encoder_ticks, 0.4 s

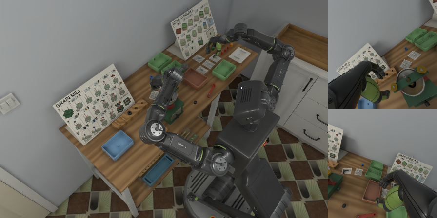R joints 146 72 -111 108 -82 81 -128, 439 -313 318, 4 25 -97, 98 -18 0, 33, tips 15 23 125, 24 71 125, 6 71 125, -10 41 66, -21 39 60. L joints 123 26 -96 98 85 -83 72, 503 58 274, 0 0 -100, -100 0 0, 40, tips 15 -19 125, 24 -74 126, 6 -74 125, -10 -40 66, -21 -39 60. Torso joints 335. Base. Camera -87 681 1287, 40 -43 -81, -75 -66 -1
3706,2864,788,3282,1115,2965,594,33,15,23,125,24,71,125,6,71,125,-10,41,66,-21,39,60,3450,2343,952,3159,3020,1108,2868,40,15,-19,125,24,-74,126,6,-74,125,-10,-40,66,-21,-39,60,335,0,0,2048

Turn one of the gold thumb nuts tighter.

3705,2864,788,3282,1115,2965,595,33,15,24,125,24,70,126,6,71,125,-10,41,65,-21,39,60,3451,2343,952,3160,3020,1108,2867,40,15,-19,125,24,-74,126,6,-74,126,-10,-40,66,-21,-39,60,335,0,-1,2047
